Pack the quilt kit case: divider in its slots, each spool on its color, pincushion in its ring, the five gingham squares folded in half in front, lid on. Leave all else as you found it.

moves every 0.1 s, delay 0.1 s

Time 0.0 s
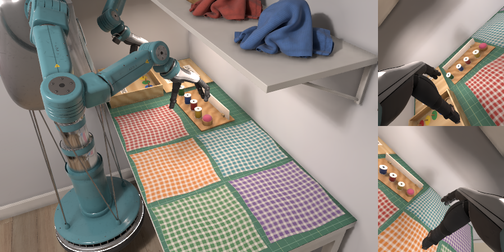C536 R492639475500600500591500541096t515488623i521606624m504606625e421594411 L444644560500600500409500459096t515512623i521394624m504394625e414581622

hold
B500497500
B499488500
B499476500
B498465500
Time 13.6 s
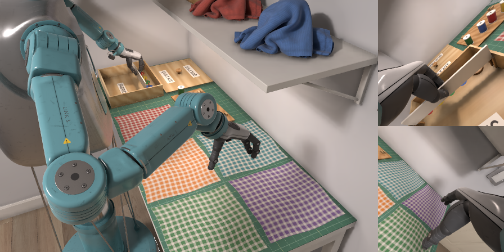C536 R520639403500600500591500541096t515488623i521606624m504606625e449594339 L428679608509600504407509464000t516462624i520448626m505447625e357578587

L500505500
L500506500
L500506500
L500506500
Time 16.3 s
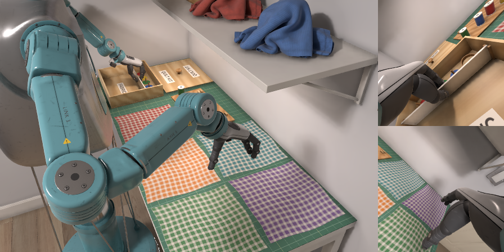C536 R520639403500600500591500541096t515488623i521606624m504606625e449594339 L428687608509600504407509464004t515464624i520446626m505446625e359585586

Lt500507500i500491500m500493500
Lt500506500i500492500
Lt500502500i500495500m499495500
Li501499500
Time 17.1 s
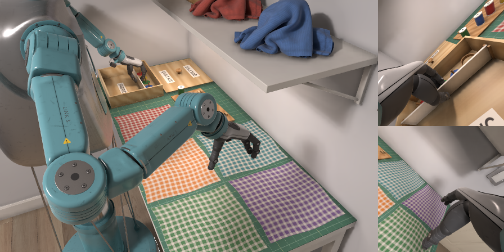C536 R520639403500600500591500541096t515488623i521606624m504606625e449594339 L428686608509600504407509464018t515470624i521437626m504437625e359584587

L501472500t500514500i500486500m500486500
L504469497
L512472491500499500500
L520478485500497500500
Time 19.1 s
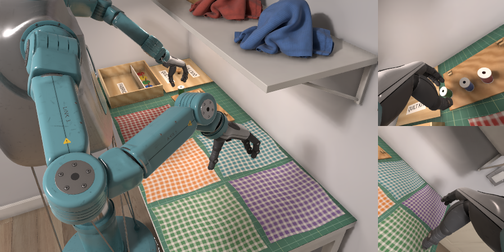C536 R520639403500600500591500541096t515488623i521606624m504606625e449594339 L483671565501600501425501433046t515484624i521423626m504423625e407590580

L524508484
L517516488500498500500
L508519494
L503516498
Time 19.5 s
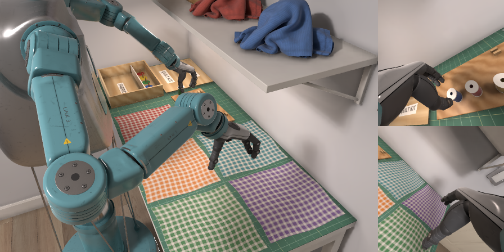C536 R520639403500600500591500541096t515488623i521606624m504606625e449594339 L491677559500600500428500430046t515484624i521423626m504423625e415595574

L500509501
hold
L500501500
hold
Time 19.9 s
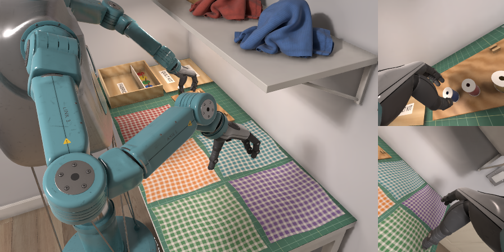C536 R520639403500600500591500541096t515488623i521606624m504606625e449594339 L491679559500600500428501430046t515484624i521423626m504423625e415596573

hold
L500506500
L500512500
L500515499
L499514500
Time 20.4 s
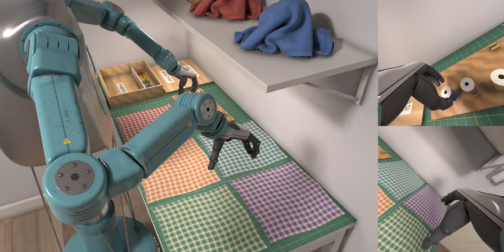C536 R520639403500600500591500541096t515488623i521606624m504606625e449594339 L491683559500600500428500430046t515484624i521423626m504423625e416599571

L499509500
hold
hold
hold
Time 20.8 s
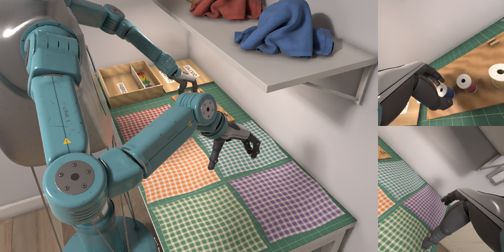C536 R520639403500600500591500541096t515488623i521606624m504606625e449594339 L491686559500600500428501430046t515484624i521423626m504423625e416600570

Lt500494500i500506500m500505500
hold
Li500507500m500505500
Lt500496500i500507500m500505500
Lt500496500i500507500m500505500
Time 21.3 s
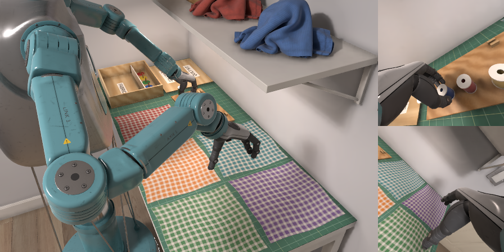C536 R520639403500600500591500541096t515488623i521606624m504606625e449594339 L490686559500600500428501430033t515478624i521431626m504429625e416600570

Lt500496500i500507500m500505500
Lt500496500i500507500m500505500
Lt500501500i500502499m500505500
Lm500506500
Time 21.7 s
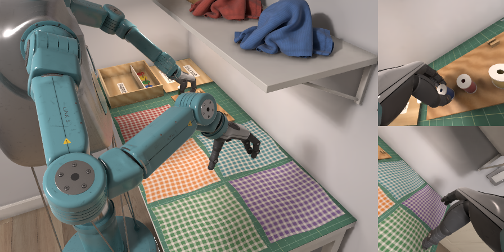C536 R520639403500600500591500541096t515488623i521606624m504606625e449594339 L490686559500600500428501430025t515476625i521437626m504435626e416600570

Lt500496499i500505498m500501499
Lt501490498i499508499
Lt501488498m500500499
Lt501490498
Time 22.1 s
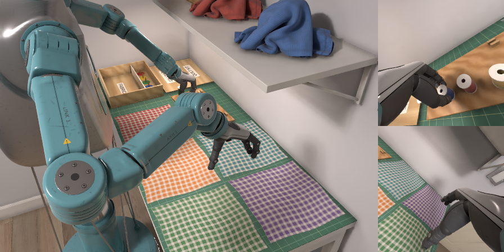C536 R520639403500600500591500541096t515488623i521606624m504606625e449594339 L491686559501600500428501430024t515475624i521438626m504435625e416600570

Li500507498m500502499
Lt500491498
hold
hold
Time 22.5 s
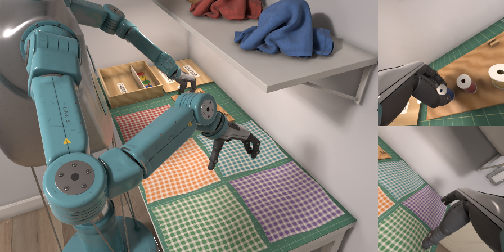C536 R520639403500600500591500541096t515488623i521606624m504606625e449594339 L491686559501600500428501430023t515475624i522439626m504435625e416600570

L500494500t501490498
L501487500e500489505
L501479500i499508497
L500473501
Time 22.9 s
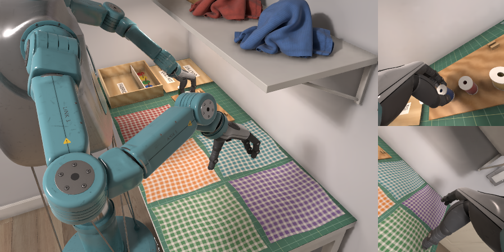C536 R520639403500600500591500541096t515488623i521606624m504606625e449594339 L491681559501600500428501430023t515475624i522439626m504435625e416597572

L496469504t502489498
L491469507
L486477512499497501500
L482488515499493501500t501488497i499509497
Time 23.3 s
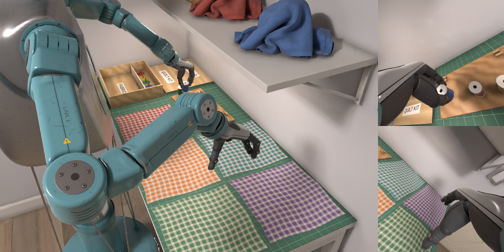C536 R520639403500600500591500541096t515488623i521606624m504606625e449594339 L487669562500600500429500429023t515475624i521439626m504435625e411591578

L477495519500490500500e484493510
L473499522500489500500
L471500524500489501500
L470500524500489501500
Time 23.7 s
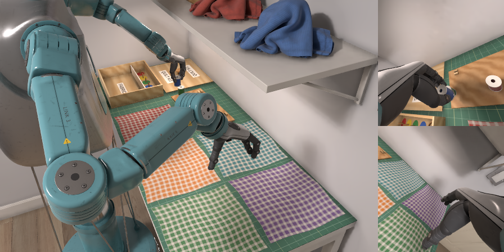C536 R520639403500600500591500541096t515488623i521606624m504606625e449594339 L477668572500600500441500419023t515475624i521439626m504435625e403588583

L470500524500490500500
L470500524500490500500
L470500524500489501500e477493507
L470500524500489501500e478492506
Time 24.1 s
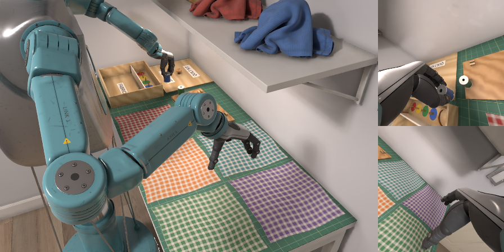C536 R520639403500600500591500541096t515488623i521606624m504606625e449594339 L465668582500600500454500411023t515475624i521439626m504435625e393587586

L470500525500490500500e477493505
L469501525500490500500e476494504
L469500525500490501500
L471500524500489501500
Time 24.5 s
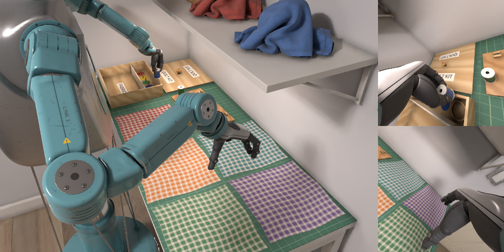C536 R520639403500600500591500541096t515488623i521606624m504606625e449594339 L452668593499600500467499405023t515475624i521439626m504435625e383584589

L475501521500490500500
L478504517500491500500
L485513512
L492520507
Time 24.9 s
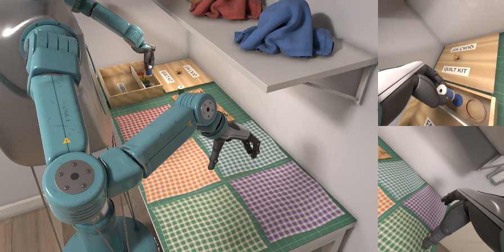C536 R520639403500600500591500541096t515488623i521606624m504606625e449594339 L443670601500600499479499402023t515475624i521439626m504435625e377583589

L496521503
L499516500501500500500
L500509499
hold
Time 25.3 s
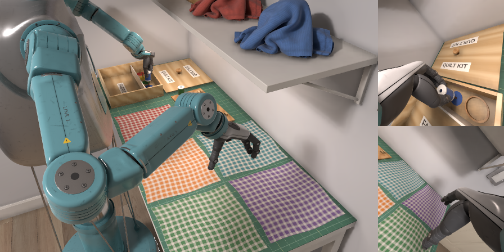C536 R520639403500600500591500541096t515488623i521606624m504606625e449594339 L442677602499600500479500402023t515475624i521439626m504435625e379586588

hold
hold
L500501500500500499500
L499503499501500497500
L498505499501500497500
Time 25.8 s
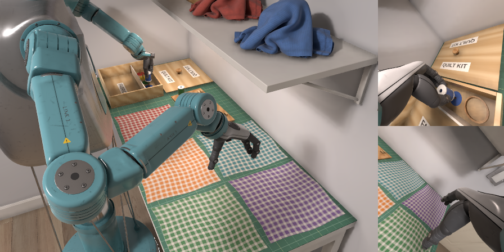C536 R520639403500600500591500541096t515488623i521606624m504606625e449594339 L443677601501600500479501402023t515475624i521439626m504435625e378587588

L499506499
L500506500
L500506500
L500506500
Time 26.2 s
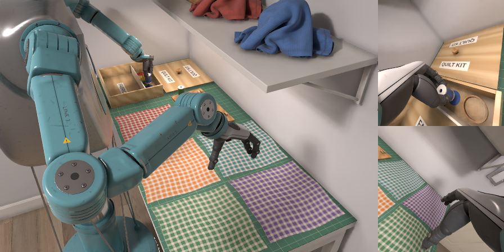C536 R520639403500600500591500541096t515488623i521606624m504606625e449594339 L442680601502600501479501402023t515475624i521439626m504435625e378588588

L500506500e505501500
L500506500
L500505500
L500505500
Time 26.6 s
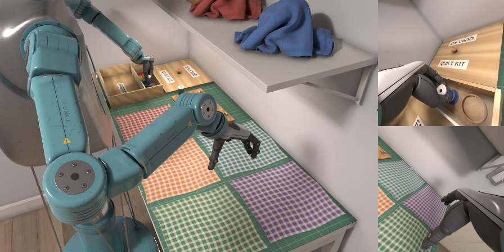C536 R520639403500600500591500541096t515488623i521606624m504606625e449594339 L442682601502600501479501402023t515475624i521439626m504435625e380589587

L500506500
L500506500
L500506500
L500506500
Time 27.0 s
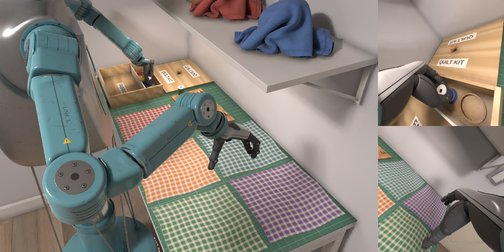C536 R520639403500600500591500541096t515488623i521606624m504606625e449594339 L442685601502600501479501402023t515475624i521439626m504435625e381590587

L500506500
hold
L500501500
L500500500t502489498i500510497m500501501
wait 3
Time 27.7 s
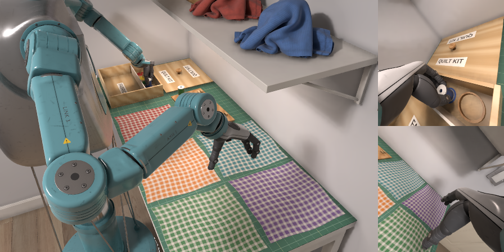C536 R520639403500600500591500541096t515488623i521606624m504606625e449594339 L442686601503600501479501402023t515475624i522439626m504435626e381591587

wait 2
Lt501494499i499505499
Lt500499500i500500501m500500501
Lt500501500i500499500m500499500
Lt500502500i500499500m500498500
Lt500502500i500498499m500497499
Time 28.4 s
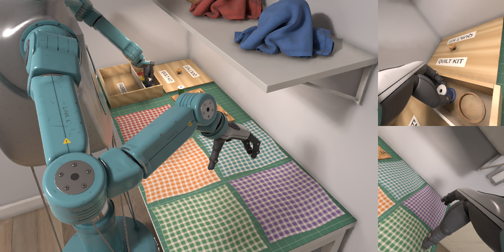C536 R520639403500600500591500541096t515488623i521606624m504606625e449594339 L442686601503600501479501402026t515477625i522438626m504434626e381591587

Lt500503500i500497500m500496500
Lt500504499i500490499m500495499
Lt501501500i500488500
Lt501498500i500489499m500499499
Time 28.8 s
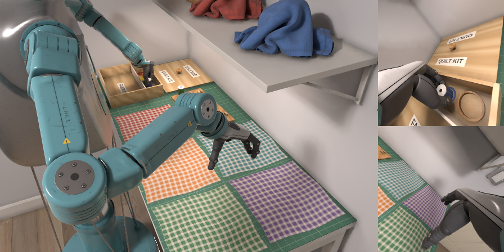C536 R520639403500600500591500541096t515488623i521606624m504606625e449594339 L442686601503600501479501402035t515480624i521431625m504429625e381591587

Li500493499
Lt500498500
Li500497500
Li500499501
hold
Li500501501
L500499500t500504500i500497500m500496500
L500492500t500505500i500495500m500495500
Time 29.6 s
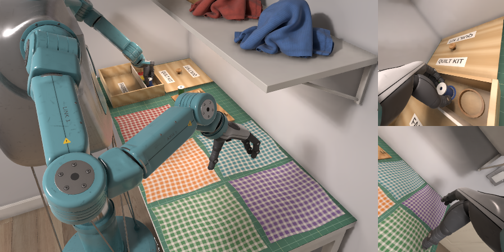C536 R520639403500600500591500541096t515488623i521606624m504606625e449594339 L442686601503600501479501402035t515477624i521426625m504429625e381591587

L500483500t500505500
L503474499
L507471496i501500500
L514478492500504500500i500502500
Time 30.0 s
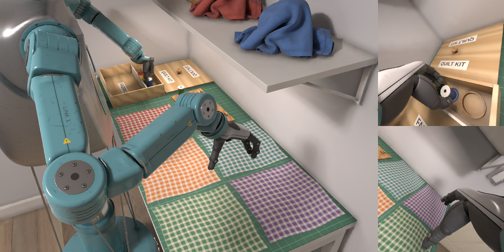C536 R520639403500600500591500541096t515488623i521606624m504606625e449594339 L443678601503600501479502402045t515482624i521421625m504424625e378586588

L522488489500508500500i500503500
L530495485500510501500
L535499483500511501500
L537500481500511501500e528504496
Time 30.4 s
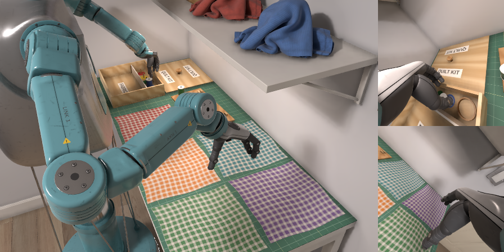C536 R520639403500600500591500541096t515488623i521606624m504606625e449594339 L453673595502600501468501405044t515483624i521423625m504424625e385588587

L537500481500511500500e530504495
L537500481500511500500
L536500482500511501500
L535499482500511501500
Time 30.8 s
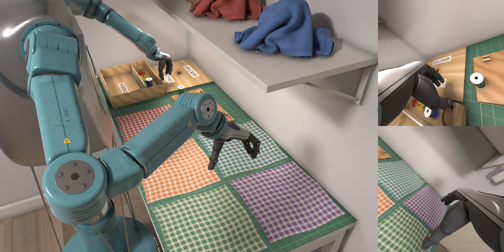C536 R520639403500600500591500541096t515488623i521606624m504606625e449594339 L468673587501600500453501412044t515483624i521424625m504424625e397589584

L533501483500511500500
L529507485500510500500
L523515489500507500500
L513522493e516510490
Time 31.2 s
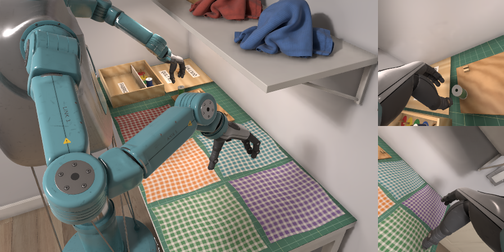C536 R520639403500600500591500541096t515488623i521606624m504606625e449594339 L481675580500600500441500419044t515483624i521424625m504424625e406593580

L505525497
L501521500
L499515500
L499508500
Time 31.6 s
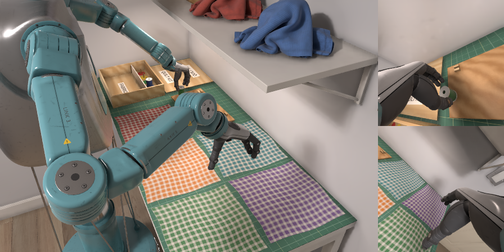C536 R520639403500600500591500541096t515488623i521606624m504606625e449594339 L483684578500600500440500420044t515483624i521424625m504424625e409597577

hold
hold
hold
Lt500495500i500505500m500505500
hold
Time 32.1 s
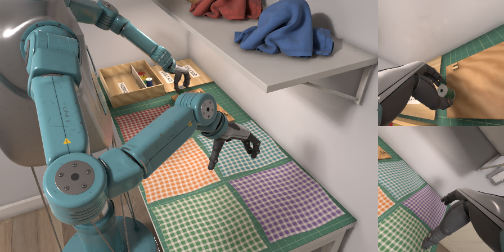C536 R520639403500600500591500541096t515488623i521606624m504606625e449594339 L483686578500600500440501420042t515482624i521425625m504425625e409597576

Lt500495500i500505500m500505500
Lt500496500i500505500m500505500
Lt500496500i500504500m500505500
Lt500496500i500505500m500505500
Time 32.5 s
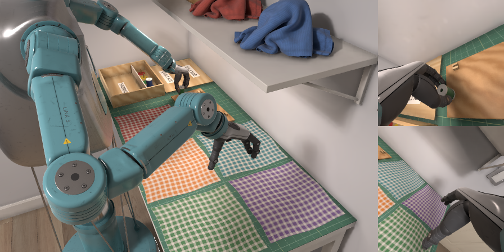C536 R520639403500600500591500541096t515488623i521606624m504606625e449594339 L483686578500600500440501420030t515476624i521431625m504432625e409597576

Lt500496500i500505500m500505500
Lt499500500i500505500m501500500
Lt500497500i500501500m500501500
Lt500492498i500502499m500501499
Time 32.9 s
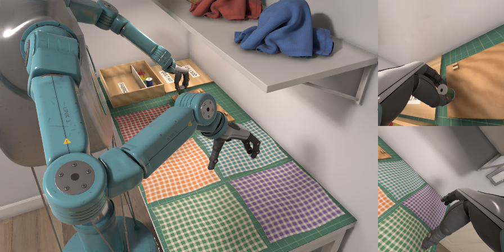C536 R520639403500600500591500541096t515488623i521606624m504606625e449594339 L483686578500600500440501420027t515476625i521435626m504434625e409597576

Lt501489498i500503499m500503499
Lt501492498
Lt500492499i500505499m500504499
hold
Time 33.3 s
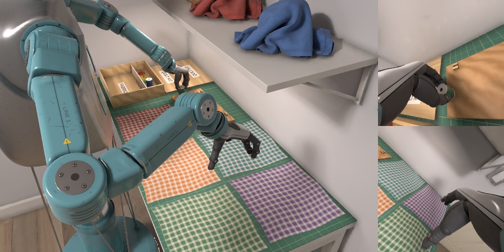C536 R520639403500600500591500541096t515488623i521606624m504606625e449594339 L483686578500600500440501420025t516474624i521434625m504434625e409597576

hold
hold
L500494500
L500486500
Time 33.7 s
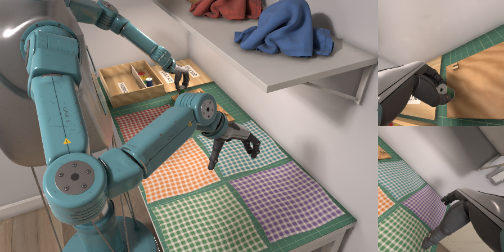C536 R520639403500600500591500541096t515488623i521606624m504606625e449594339 L483685578500600500440501420025t515474625i522435625m504434625e409597577

L501478500
L500474501
L495470504
L490469508e486480512
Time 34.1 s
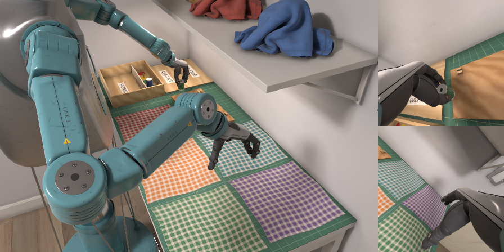C536 R520639403500600500591500541096t515488623i521606624m504606625e449594339 L482674579501600501440501420024t515474625i522435625m504434625e405592580

L484477511500496500500t501491498i499505499e485483511
L479488514499492500500m501504499
L474496518499490501500
L471498522500490501500t500492498
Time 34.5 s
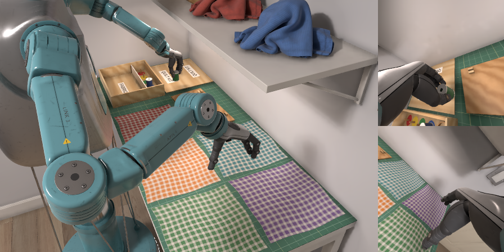C536 R520639403500600500591500541096t515488623i521606624m504606625e449594339 L474668585500600500447500415024t516474625i521435626m504434626e398587585

L468500523500490500500
L468501522500490500500
L468500523500491500500
L468500523500491501500
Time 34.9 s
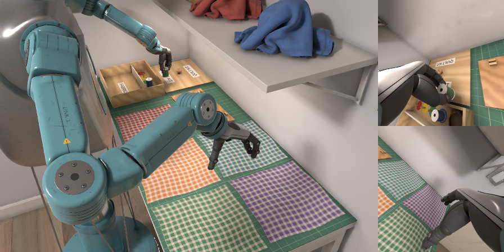C536 R520639403500600500591500541096t515488623i521606624m504606625e449594339 L461668595500600500460500408024t516474625i521435626m504434626e388585588

L468500523500490501500e479493503
L469500522500490500500e480491503
L469500522500490500500
L468501522500490500500
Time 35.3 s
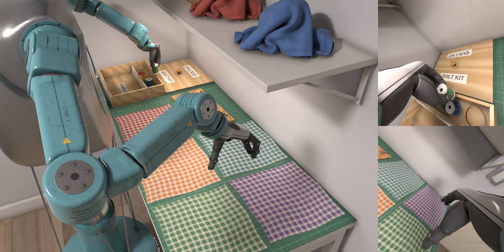C536 R520640403500600500591500541096t515488623i521606624m504606625e449594339 L448668605500600500473500404024t516474625i521435626m504434626e379582589

L471501520500491501500
L476504517500492500500
L484512512500495500500
L490520507
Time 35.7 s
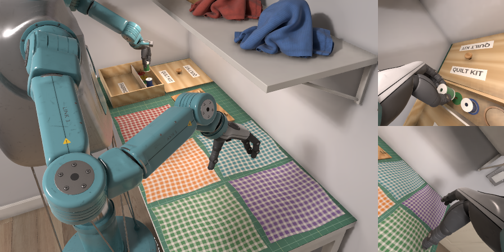C536 R520639403500600500591500541096t515488623i521606624m504606625e449594339 L438670613500600500484500401024t516474625i521435626m504434626e373581589

L496521503
L499517500
L501509499500500500500
hold
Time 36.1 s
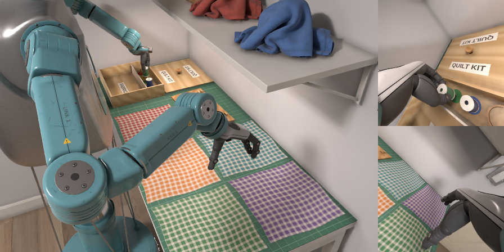C536 R520639403500600500591500541096t515488623i521606624m504606625e449594339 L437677614500600500484500401024t516474625i521435626m504434626e375584589

L500500500
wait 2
L500500500500498500500
L500500501500494500500
L501501502501492500500
L501501502501491500500
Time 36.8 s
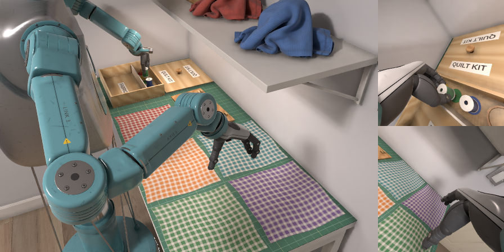C536 R520639403500600500591500541096t515488623i521606624m504606625e449594339 L437677614500600500490500401024t516474625i521435626m504434626e377585589

L500502502501491500500
L500502501501492500500
L500503501501494500500
L500505501
